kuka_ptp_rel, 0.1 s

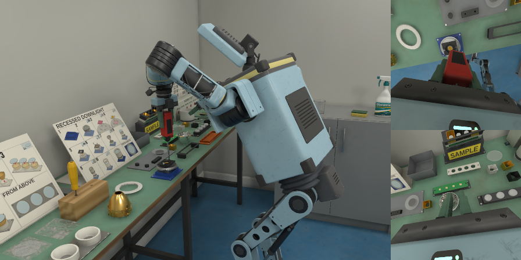R joints 101 49 -75 128 36 -78 -112, 553 -165 167, 76 14 -64, 18 -98 0, 16. L joints -1 136 38 123 -55 68 39, 403 245 227, -1 -2 -100, -24 -97 2, 42. Torso joints 392. Base. Camera -545 1396 647, 54 -79 -29, -83 -56 -3

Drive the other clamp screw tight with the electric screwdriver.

L: PTP_REL {A1 1.07, A2 -1.13, A3 -0.44, A4 -0.15, A5 0.13, A6 1.25, A7 -0.94}
L: GRIP(31.6)
